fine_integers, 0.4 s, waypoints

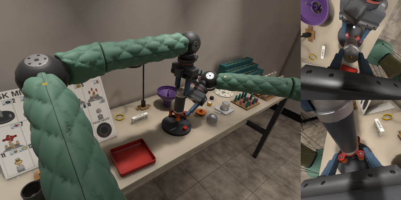R 714 -111 92, -26 78 -57, 95 32 0, 66. L 707 -87 208, 0 0 -100, -93 -36 0, 40. Camera 104 273 587, 80 -28 -54, -31 -95 4
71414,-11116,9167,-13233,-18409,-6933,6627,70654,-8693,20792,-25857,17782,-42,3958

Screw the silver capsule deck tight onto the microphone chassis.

71369,-11149,9098,-13183,-18424,-6928,5649,70598,-8715,20734,-15221,27541,32,3384
